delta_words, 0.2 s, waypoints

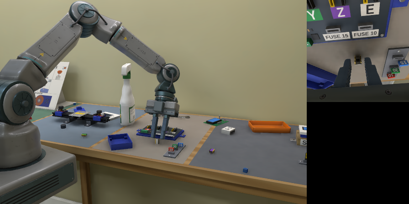R 13 354 972, -18 90 -40, 92 0 -40, 24. Base. Camera 382, 0 23 97, 100 1 0

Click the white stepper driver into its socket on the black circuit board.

R left 2 up 2 near 5 tipaway 16 tipright 7 B500500500
